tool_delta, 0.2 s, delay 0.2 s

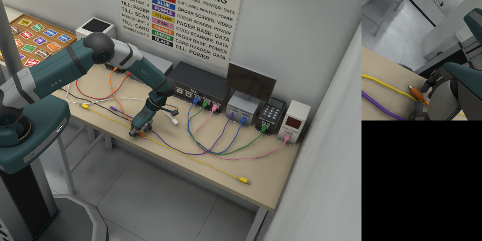R -89 1186 996, -6 99 9, -80 0 -60, 12, tips 18 28 106, 18 66 108, 6 43 74. Base. Camera 2039, 5 74 67, 100 -6 0

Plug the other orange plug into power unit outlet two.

R500500503500500500496t500505500i500495500m500500500 B500500500
